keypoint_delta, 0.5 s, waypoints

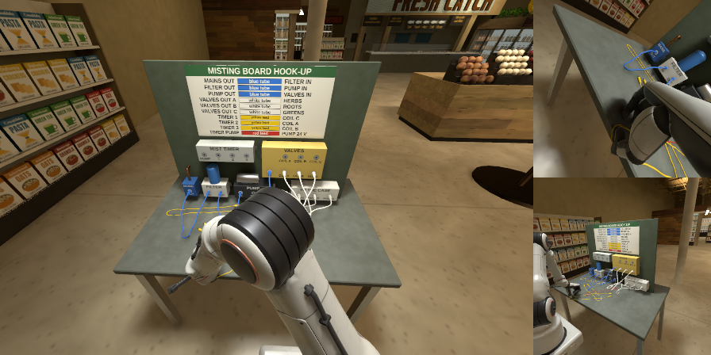R -235 804 432, 12 99 6, -48 0 88, 10, tips 24 44 154, 25 90 157, 9 61 105, -14 57 94, -30 55 84. Base. Camera 1584, 0 59 81, 100 0 0

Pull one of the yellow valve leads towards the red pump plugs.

R499503501499500504503500496t500500500i500499500m500500500r500500499l501501500 B500500500
